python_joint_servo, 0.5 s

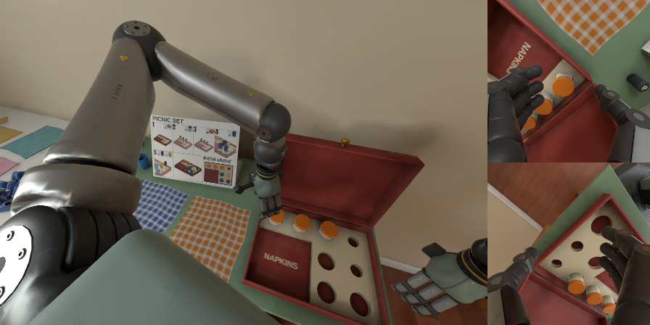R joints 122 55 -128 129 -70 6 7, 418 -277 170, 2 0 -100, -89 46 -1, 85, tips 0 -52 145, 23 50 147, 0 50 147, -23 50 147. L joints 116 35 -117 127 -69 10 50, 418 152 179, 0 0 -100, 62 78 0, 68, tips 0 44 145, 23 -42 146, 0 -42 146, -23 -42 146. Torso joints 774. Base. Head 32 46. Camera 124 41 682, 59 37 -72, 52 -85 0
right.servo_j([2.134, 0.958, -2.235, 2.247, -1.221, 0.112, 0.117])
right.gripper.move(0.085)
right.move_thumb(0.000, -0.052, 0.145)
right.move_index(0.023, 0.050, 0.147)
right.move_middle(0.000, 0.050, 0.147)
right.move_ring(-0.023, 0.050, 0.147)
left.servo_j([2.017, 0.606, -2.039, 2.212, -1.198, 0.174, 0.877])
left.gripper.move(0.068)
left.move_thumb(0.000, 0.044, 0.145)
left.move_index(0.023, -0.042, 0.146)
left.move_middle(0.000, -0.042, 0.146)
left.move_ring(-0.023, -0.042, 0.146)
torso.move(0.774)
base.move(0.000, 0.000, 0.000)
head.move(0.551, 0.799)

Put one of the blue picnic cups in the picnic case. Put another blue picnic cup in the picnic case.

right.move_index(0.023, 0.051, 0.147)
right.move_middle(0.000, 0.051, 0.147)
right.move_ring(-0.023, 0.051, 0.147)
left.servo_j([2.033, 0.625, -2.039, 2.235, -1.203, 0.180, 0.769])
left.move_thumb(0.000, 0.045, 0.144)
head.move(0.548, 0.798)
